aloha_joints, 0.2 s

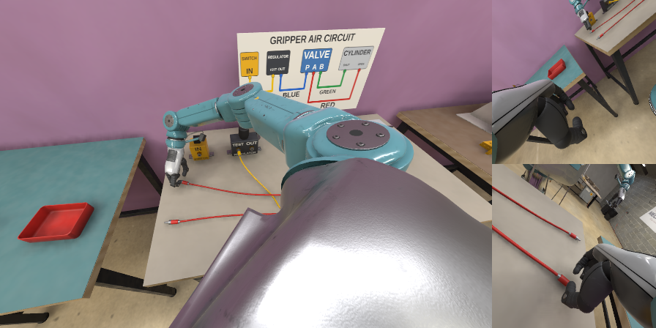R joints 80 40 -99 58 129 -71 -101, 501 -260 885, 0 0 -100, -27 96 0, 10, tips 17 29 106, 18 64 108, 6 44 74. L joints 92 103 -105 127 96 -41 -27, 330 371 979, -1 0 -100, -73 68 0, 9, tips 18 -30 106, 18 -65 107, 7 -43 74. Torso joints 356. Base. Head -59 49. Camera 92 -67 1410, 34 -56 -75, -86 -52 0
[1.598, 1.803, -1.826, 2.214, 1.683, -0.714, -0.480, 0.10, 0.018, -0.030, 0.106, 0.018, -0.065, 0.107, 0.007, -0.043, 0.074, 1.397, 0.699, -1.734, 1.015, 2.259, -1.231, -1.770, 0.10, 0.017, 0.029, 0.106, 0.018, 0.064, 0.108, 0.006, 0.044, 0.074, 0.356, 0.000, 0.000, 0.000, -1.027, 0.851]

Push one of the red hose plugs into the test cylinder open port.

[1.598, 1.803, -1.826, 2.214, 1.683, -0.714, -0.480, 0.10, 0.018, -0.029, 0.106, 0.018, -0.065, 0.107, 0.007, -0.043, 0.073, 1.385, 0.701, -1.732, 1.014, 2.257, -1.224, -1.777, 0.10, 0.017, 0.030, 0.106, 0.018, 0.064, 0.108, 0.007, 0.043, 0.073, 0.356, 0.000, 0.000, 0.000, -1.026, 0.851]
